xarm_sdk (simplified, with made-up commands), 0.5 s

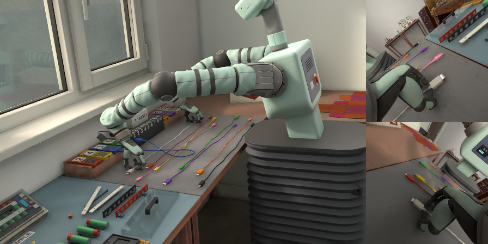R 518 -138 -3, 1 -17 -99, -100 0 -1, 9, tips 15 24 90, 15 55 91, 5 37 62. L 514 409 -3, 2 17 -98, 100 0 2, 9, tips 15 -24 90, 15 -55 91, 5 -37 62. Base. Camera -239 1489 573, 43 -85 -30, -90 -42 -8
right.set_servo_cartesian([518.3, -138.4, -3.3, -179.3, -9.8, -90.1])
right.set_gripper_position(98)
right.move_thumb(14.6, 23.9, 89.9)
right.move_index(14.8, 54.8, 90.9)
right.move_middle(5.2, 36.6, 62.2)
left.set_servo_cartesian([513.9, 409.0, -2.9, 178.9, -10.0, 90.4])
left.set_gripper_position(98)
left.move_thumb(14.7, -23.8, 90.4)
left.move_index(14.6, -54.7, 91.2)
left.move_middle(5.2, -36.7, 62.1)
base.move(0.0, 0.0, 0.0)

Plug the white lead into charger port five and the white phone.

right.set_servo_cartesian([518.0, -138.8, -6.5, -179.4, -9.9, -90.0])
right.set_gripper_position(96)
right.move_thumb(14.5, 23.7, 90.4)
right.move_index(14.6, 55.4, 91.6)
right.move_middle(5.2, 36.6, 62.1)
left.set_servo_cartesian([514.6, 408.8, -5.4, 179.0, -10.0, 90.4])
left.set_gripper_position(0)
left.move_thumb(15.8, -34.0, 86.1)
left.move_index(16.0, -46.2, 87.6)
left.move_middle(5.3, -36.7, 58.3)
